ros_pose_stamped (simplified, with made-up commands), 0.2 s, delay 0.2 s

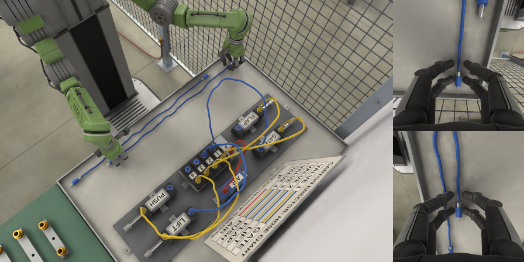R 460 -242 19, 0 3 -100, 100 1 0, 14, tips 18 -15 146, 18 15 146, -18 15 146, -18 -15 146. L 447 390 21, 0 -3 -100, -100 -4 0, 16, tips 18 16 147, 18 -15 147, -18 -16 147, -18 16 147. Base. Camera 948 -294 1159, -29 28 -91, 67 74 1
right_pose: {position: {x: 0.4602, y: -0.2423, z: 0.0193}, orientation: {x: -0.703, y: -0.711, z: -0.010, w: 0.011}}
right_gripper: {position: 0.0143}
right_thumb: {thumb_x: 0.0185, thumb_y: -0.0155, thumb_z: 0.1460}
right_index: {index_x: 0.0184, index_y: 0.0148, index_z: 0.1462}
right_middle: {middle_x: -0.0184, middle_y: 0.0147, middle_z: 0.1464}
right_ring: {ring_x: -0.0184, ring_y: -0.0151, ring_z: 0.1462}
left_pose: {position: {x: 0.4471, y: 0.3901, z: 0.0208}, orientation: {x: 0.721, y: -0.693, z: 0.010, w: 0.010}}
left_gripper: {position: 0.0157}
left_thumb: {thumb_x: 0.0184, thumb_y: 0.0163, thumb_z: 0.1470}
left_index: {index_x: 0.0184, index_y: -0.0154, index_z: 0.1467}
left_middle: {middle_x: -0.0184, middle_y: -0.0157, middle_z: 0.1469}
left_ring: {ring_x: -0.0184, ring_y: 0.0157, ring_z: 0.1465}
base: {forward: 0.0000, left: 0.0000, turn_left: 0.000}

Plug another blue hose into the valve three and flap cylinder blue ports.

right_pose: {position: {x: 0.4638, y: -0.2422, z: 0.0175}, orientation: {x: -0.700, y: -0.714, z: -0.009, w: 0.012}}
right_gripper: {position: 0.0167}
right_thumb: {thumb_x: 0.0185, thumb_y: -0.0164, thumb_z: 0.1463}
right_index: {index_x: 0.0184, index_y: 0.0164, index_z: 0.1467}
right_middle: {middle_x: -0.0184, middle_y: 0.0164, middle_z: 0.1469}
right_ring: {ring_x: -0.0184, ring_y: -0.0166, ring_z: 0.1467}
left_pose: {position: {x: 0.4473, y: 0.3899, z: 0.0112}, orientation: {x: 0.721, y: -0.693, z: 0.010, w: 0.009}}
left_gripper: {position: 0.0161}
left_thumb: {thumb_x: 0.0184, thumb_y: 0.0159, thumb_z: 0.1464}
left_index: {index_x: 0.0184, index_y: -0.0159, index_z: 0.1469}
left_middle: {middle_x: -0.0184, middle_y: -0.0163, middle_z: 0.1471}
left_ring: {ring_x: -0.0184, ring_y: 0.0153, ring_z: 0.1461}
base: {forward: 0.0001, left: 0.0000, turn_left: 0.000}
